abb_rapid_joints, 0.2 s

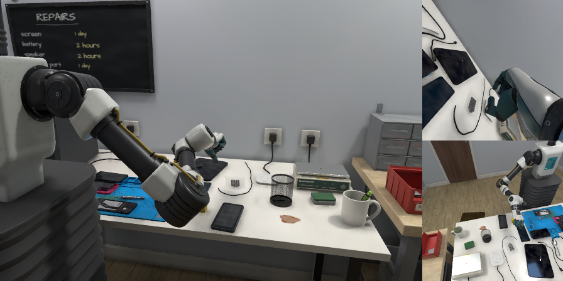R joints -6 48 115 10 -41 18, 504 -425 149, 45 -29 -84, 89 20 41, 9, tips 17 30 106, 18 64 108, 7 43 74, -10 41 66, -21 39 60. Torso joints 308. Camera -560 -607 543, 94 18 -29, 19 -98 1
MoveAbsJ [-6.3,47.8,115.3,10.5,-41.2,18.2], vmax, fine, tool0;
g_MoveTo 9.0;
Set_thumb [17.3,29.8,106.4];
Set_index [17.7,64.1,107.9];
Set_middle [6.6,43.4,73.7];
Set_ring [-9.7,40.5,66.0];
Set_little [-21.4,39.3,59.9];
Set_torso [308.4];

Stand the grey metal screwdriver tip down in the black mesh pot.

MoveAbsJ [-6.1,44.7,118.7,12.4,-47.4,17.5], vmax, fine, tool0;
g_MoveTo 9.4;
Set_thumb [17.2,29.0,107.0];
Set_index [17.9,64.6,108.1];
Set_middle [6.6,43.6,73.5];
Set_ring [-9.8,40.0,65.8];
Set_little [-21.2,39.2,60.0];
